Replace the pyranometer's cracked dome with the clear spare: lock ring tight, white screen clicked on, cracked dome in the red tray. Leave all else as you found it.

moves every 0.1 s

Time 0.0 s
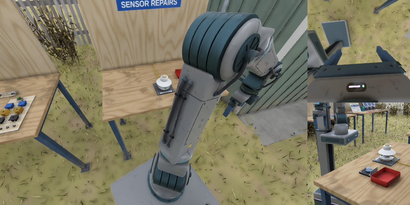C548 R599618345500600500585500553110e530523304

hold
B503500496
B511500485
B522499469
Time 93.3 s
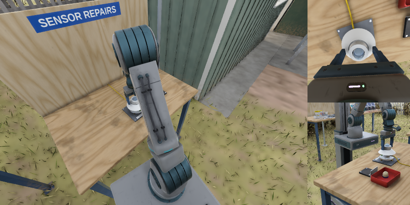C548 R472649389500600501583499556085e491535324

R500480500500500500506
R500465499
R501457496500500500515
R504454490
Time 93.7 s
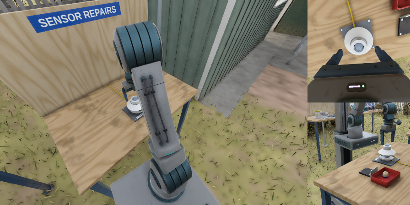C548 R472640389500600501583499556102e494531319

R507457483500500500507
R509465478
R509474477
R507484481
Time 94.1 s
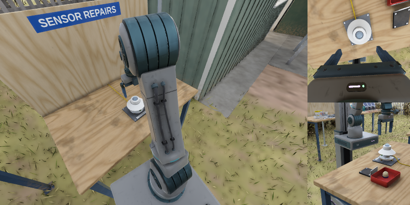C548 R475623381500600501583499556109e501525307

R504489487
R502495494
hold
hold
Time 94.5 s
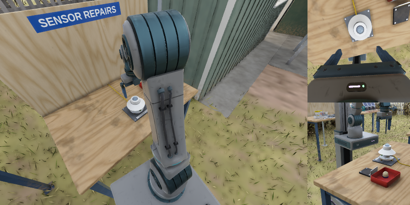C548 R476620378500600501583499556109e503523303

hold
hold
hold
hold
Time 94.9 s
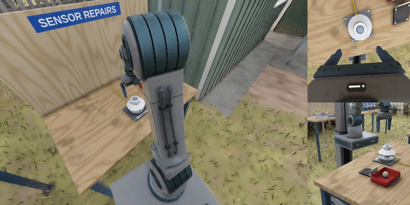C548 R476620378500600501583499556109e503523303

hold
hold
hold
hold
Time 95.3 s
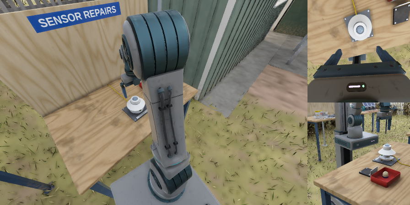C548 R476620378500600501583499556109e503523303

done
